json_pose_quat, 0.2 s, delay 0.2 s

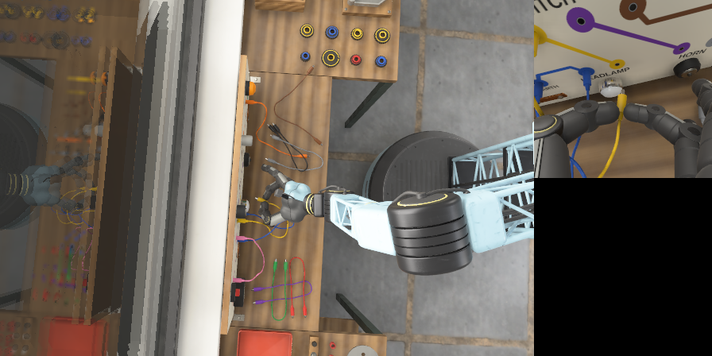R 795 66 97, 72 -7 -69, -26 -95 -18, 4, tips 0 -17 158, 30 94 176, 0 11 161, -30 95 176. Base. Camera 793 118 1467, 0 -9 -100, -100 -3 1
{"arm": {"position": [0.795, 0.066, 0.097], "rotation": [0.030, -0.906, 0.155, -0.392], "gripper": 0.004, "thumb": [0.000, -0.017, 0.158], "index": [0.030, 0.094, 0.176], "middle": [0.000, 0.011, 0.161], "ring": [-0.030, 0.095, 0.176]}, "base": [0.000, 0.000, 0.000]}

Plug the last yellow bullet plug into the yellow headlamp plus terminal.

{"arm": {"position": [0.831, 0.063, 0.095], "rotation": [0.061, -0.911, 0.123, -0.390], "gripper": 0.000, "thumb": [0.000, 0.002, 0.146], "middle": [0.000, -0.019, 0.139], "ring": [-0.030, 0.094, 0.176]}}
